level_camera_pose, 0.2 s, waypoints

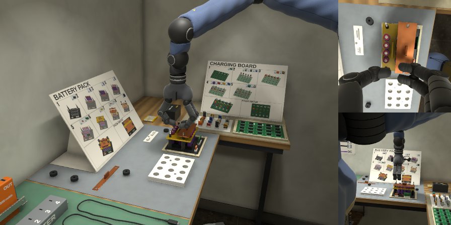R 40 416 953, 3 100 1, 95 -2 -31, 14, tips 0 -19 158, 15 17 160, -15 18 160. Base. Camera 1320, 0 35 94, 100 -1 0
R510604488503600501595498469014t500500500i500500500m500500500 B500500500

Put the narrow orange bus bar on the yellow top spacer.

R500606480504600499595496469015 B500500499
